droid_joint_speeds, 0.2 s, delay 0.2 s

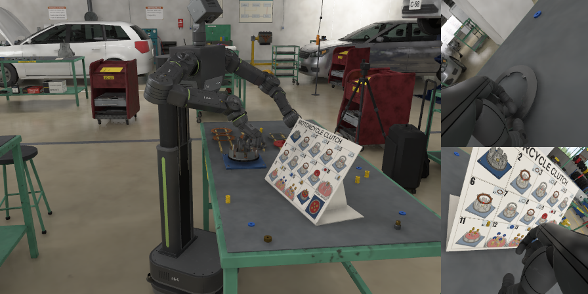R joints 55 78 -78 125 37 -54 63, 454 -299 1008, 0 1 -100, 100 0 0, 20, tips 14 17 90, 14 62 92, 5 37 62, -8 34 56, -18 33 50. L joints 56 38 -93 81 22 -56 90, 567 215 848, 1 1 -100, -96 -30 -1, 4, tips 15 -26 90, 15 -49 92, 5 -36 54, -9 -35 48, -18 -34 43. Torso joints 854. Base. Camera 975 -1692 1504, -41 86 -31, 90 43 0

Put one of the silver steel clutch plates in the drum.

[0.00, 0.00, 0.00, 0.00, 0.00, 0.00, 0.00, 0.74, 0.000, 0.000, 0.000, 0.000, 0.000, 0.000, 0.000, 0.000, 0.000, 0.000, 0.000, 0.000, 0.000, 0.000, 0.000, 0.00, 0.00, -0.01, 0.00, 0.00, 0.00, 0.00, 1.00, -0.003, 0.010, 0.006, 0.000, -0.009, 0.006, 0.000, -0.005, 0.000, 0.000, 0.000, 0.000, 0.000, 0.000, 0.000, 0.000, 0.000, 0.000, 0.00]
